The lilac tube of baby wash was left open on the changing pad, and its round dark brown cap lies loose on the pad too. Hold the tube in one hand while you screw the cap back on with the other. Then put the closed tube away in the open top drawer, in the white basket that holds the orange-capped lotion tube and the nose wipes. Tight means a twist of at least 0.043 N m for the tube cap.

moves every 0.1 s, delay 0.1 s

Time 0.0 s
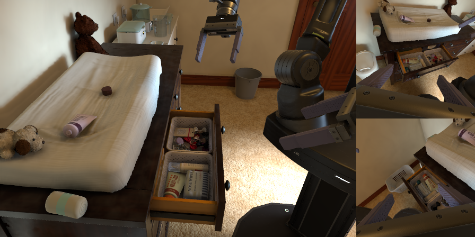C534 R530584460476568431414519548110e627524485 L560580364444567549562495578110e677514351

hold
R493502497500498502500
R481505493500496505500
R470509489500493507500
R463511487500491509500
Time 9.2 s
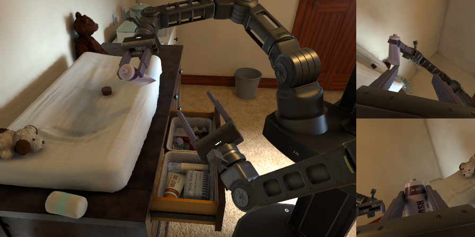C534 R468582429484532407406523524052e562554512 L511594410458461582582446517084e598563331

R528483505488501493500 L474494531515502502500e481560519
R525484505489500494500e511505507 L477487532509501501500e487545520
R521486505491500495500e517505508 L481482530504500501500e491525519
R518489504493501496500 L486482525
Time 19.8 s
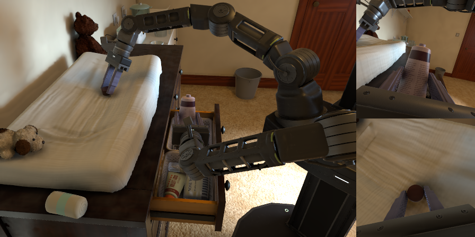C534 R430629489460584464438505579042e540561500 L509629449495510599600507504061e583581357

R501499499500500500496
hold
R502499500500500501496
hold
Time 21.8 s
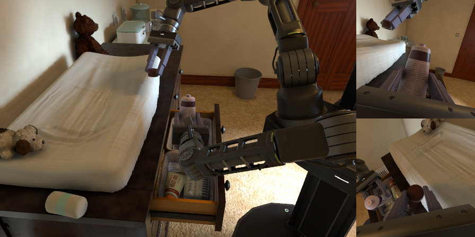C534 R478603476469572437413506549038e585538510 L509629449495510599600507504061e583581357

R555490486493486504500
R553493485493486504500e534516509
R541504480494489503500
R526514475496492503500
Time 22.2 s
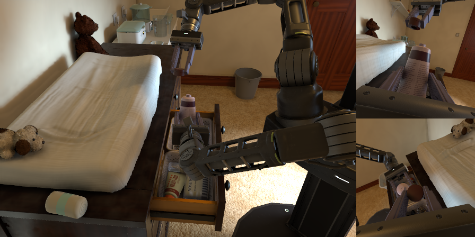C534 R505599469480563425404503528038e602542513 L509629449495510599600507504061e583581357

R513519477498495502500
R504518483
R500509491
hold
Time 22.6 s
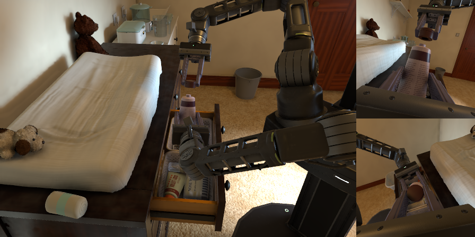C534 R511607459485559421402502520038e604545515 L509629449495510599600507504061e583581357

R501499500
hold
hold
hold
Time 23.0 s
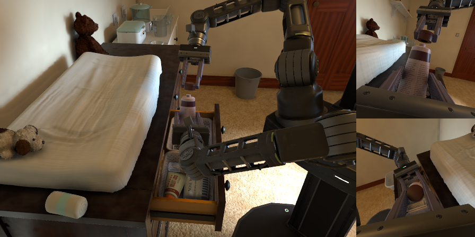C534 R511607459484559421402501520038e604545515 L509629449495510599600507504061e583581357

hold
R502500500
hold
hold
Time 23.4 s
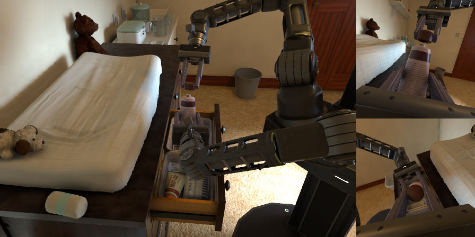C534 R511607459484559421402501520038e604545515 L509629449495510599600507504061e583581357

R501499499
hold
R501499497499500499500
R500499494498500499500
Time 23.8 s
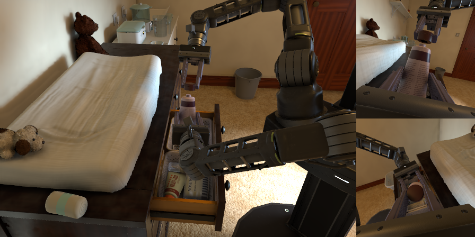C534 R511607459484559421402501520038e603545515 L509629449495510599600507504061e583581357

R500499491498499499500
R500499489498499499500
R500500490498500499500
R500501493498500500500e497506504
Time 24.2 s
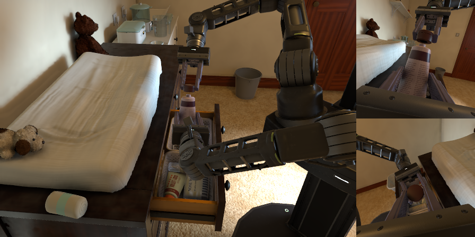C534 R510607455486557419402504519038e601545516 L509629449495510599600507504061e583581357

R500502496e498506504
hold
hold
R502499500
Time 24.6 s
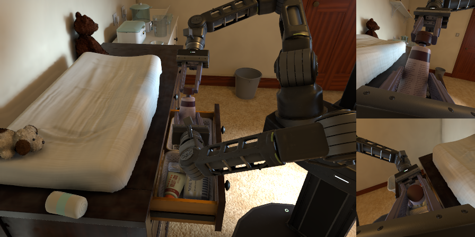C534 R510608453487556418402505519038e600547517 L509629449495510599600507504061e583581357

hold
hold
hold
hold
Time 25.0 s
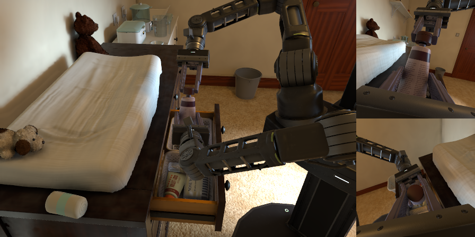C534 R510608453486556418402504519038e600547517 L509629449495510599600507504061e583581357

R501500500
R501501499
R501501499
R501501499
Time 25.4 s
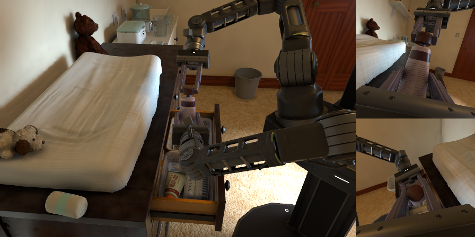C534 R510609453486556418402505519038e600547517 L509629449495510599600507504061e583581357

R501501499
R502501499
hold
hold
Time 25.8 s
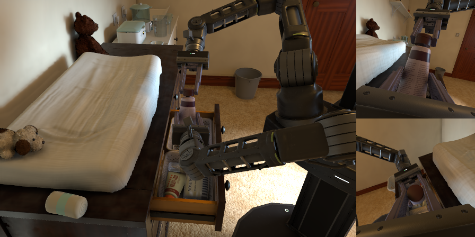C534 R510610453486556418402504519038e600547517 L509629449495510599600507504061e583581357

hold
hold
hold
hold
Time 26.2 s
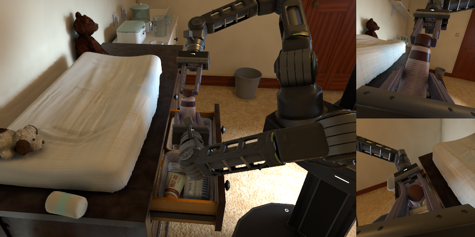C534 R510610453486556418402504519038e600547517 L509629449495510599600507504061e583581357

hold
hold
R501499500500500500513
hold
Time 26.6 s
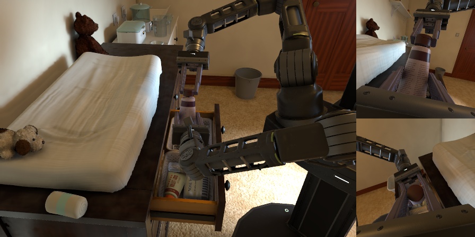C534 R510610453486556418402504519038e600547517 L509629449495510599600507504061e583581357

hold
hold
hold
hold
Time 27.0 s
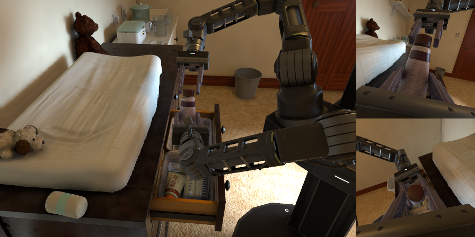C534 R510610453486556418402504519051e600547517 L509629449495510599600507504061e583581357

R502500499501500500500
R502500499506500499500
R501500499511500498500
R501501499515500498500
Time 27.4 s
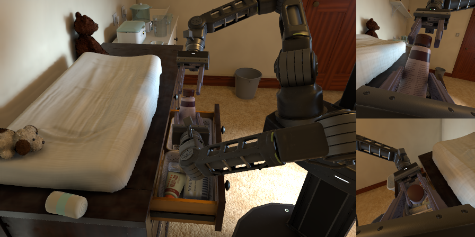C534 R510610453487559420402504520051e600545516 L509629449495510599600507504061e583581357

R502501500517500497500
R502500500517500497500
R501500500516500497500
R501500501516500497500e493481480
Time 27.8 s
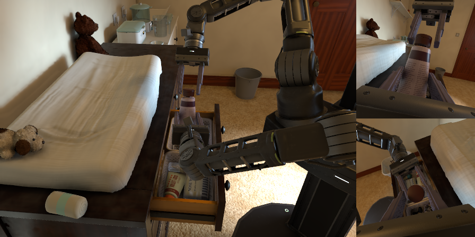C534 R510611453490577437402504520051e597532506 L509629449495510599600507504061e583581357

R501500501517500498500
R502499500516500498500
R502499500515497499500
R502499501511482506500
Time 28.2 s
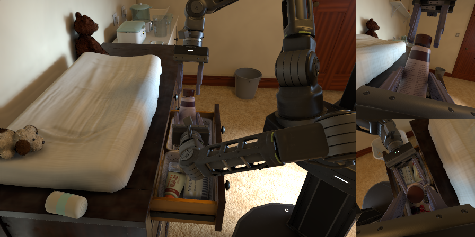C534 R510611453493591458402502521051e594524497 L509629449495510599600507504061e583581357

R502499500505463513500e496508511
R502499500503454516500
R501499500503453517500e497517520
R502499500502453517500
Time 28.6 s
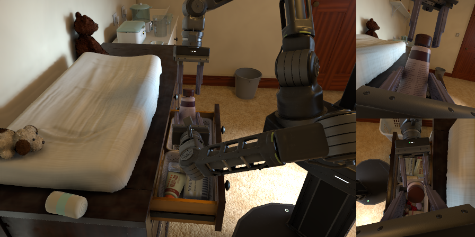C534 R510611453495594467405485474051e592526499 L509629449495510599600507504061e583581357

R502499500502453516500
R501499500503453516500e494521520
R501499499503453517500
R502499500503453517500
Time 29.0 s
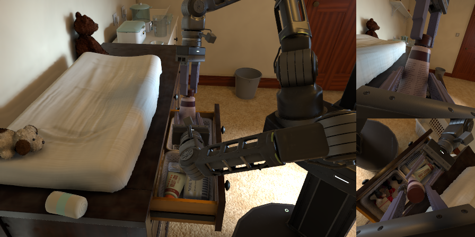C534 R510611453495594466453468418051e591535508 L509629449495510599600507504061e583581357

R502499500503453517500e498508506
R501499500502453517500e499502501
R502499499503453517500e499500500
R502499500503453517500e499500500
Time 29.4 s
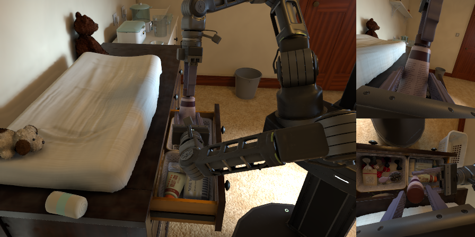C534 R510611453495594466528469409051e590540512 L509629449495510599600507504061e583581357

R502499500503453517500e499500500
R501499500503453517500e499499499
R501499500503453517500e499500500
R501499500502453517500e500500499
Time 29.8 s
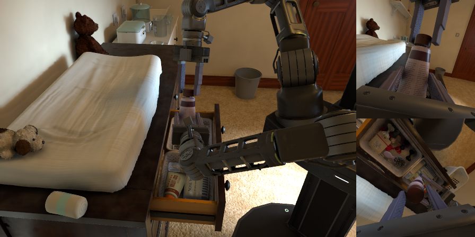C534 R510611453495594467587488453051e590540512 L509629449495510599600507504061e583581357

R502499500502452517500e499502501
R502499500503453517500e499501501
R502499500503453517500e499500500
R502499500503453517500e499500499
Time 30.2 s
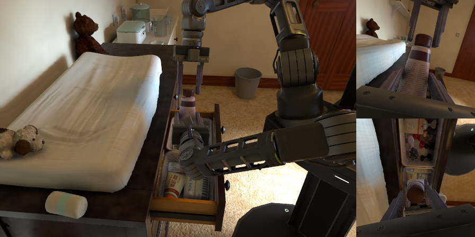C534 R510611453495594466596514524051e590540513 L509629449495510599600507504061e583581357

R501499500503453517500e500499499
R501499500503453517500e499501500
R501499500502453517500e498507504
R502499500502452517500
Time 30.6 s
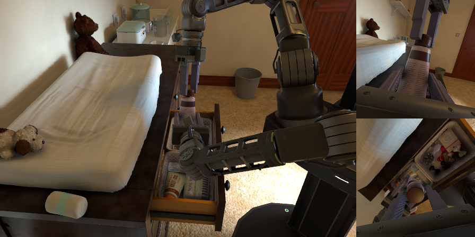C534 R510611453495594467550531581051e590540513 L509629449495510599600507504061e583581357

R502499500503455516500
R501499499502471511500
R501499499
hold
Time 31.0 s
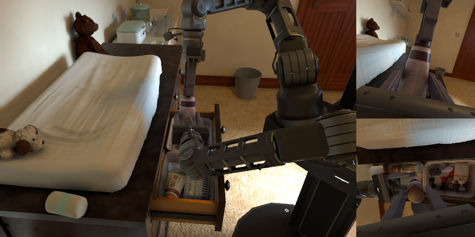C534 R510611453495594467487532594051e588548517 L509629449495510599600507504061e583581357

R502499500500500500500
hold
hold
hold
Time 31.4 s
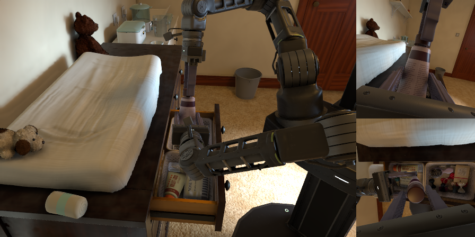C534 R510611453495594467485532593051e588548517 L509629449495510599600507504061e583581357

hold
hold
R501499501500493503500
R500499501501487505497
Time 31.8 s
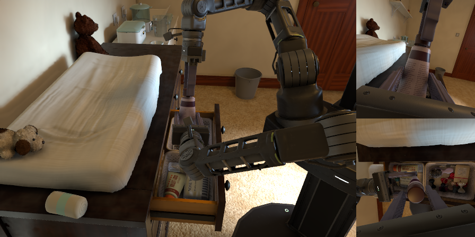C534 R510611453495594467485532593051e588548517 L509629449495510599600507504061e583581357

R501499500501490503500
hold
hold
R501499500500500500497
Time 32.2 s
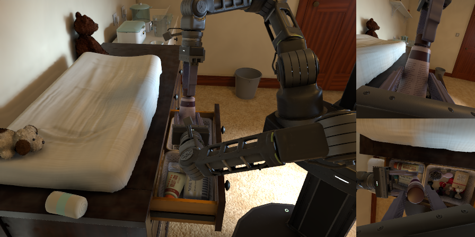C534 R510611453495594467471530591048e586550518 L509629449495510599600507504061e583581357

hold
R502499500500500500497
R502499500
R502499500500501501497
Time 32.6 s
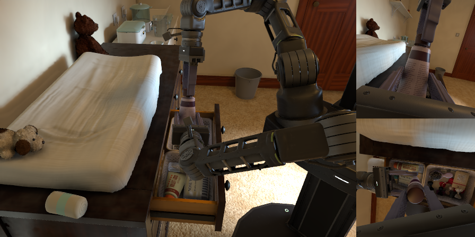C534 R510611453495594467471531591042e586550518 L509629449495510599600507504061e583581357

hold
R501499500500500500497
hold
R501499500500502499500
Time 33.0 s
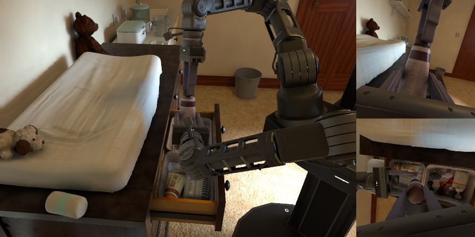C534 R510611453495594467472530591038e587550518 L509629449495510599600507504061e583581357

R502499500499511496500
R502499500498522493500 L502499500500499501500
R502499500498535488500 L502499500500498501500
R501499499498545484500 L501499500501498501500
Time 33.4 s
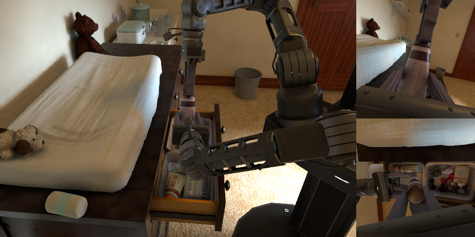C534 R510611453495594466490533594038e588547517 L509629449494510599600507505061e583581357

R501499499497549483500 L501499500501498501500
R501499499497549483500 L501499500500498501500
R502499500497549483500e504478482 L502498500500498501500
R501499500497550483500 L502498500500498501500
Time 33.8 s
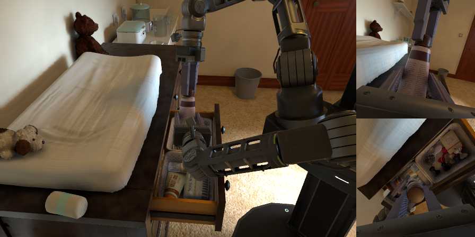C534 R510611453495594467563529572038e591535508 L509629449491509599599509508061e583580355

R501499500497550482500 L501499500500498501500
R501499499497549482500
R501500499498549483500 L501499500500498501500
R501499500498550483500
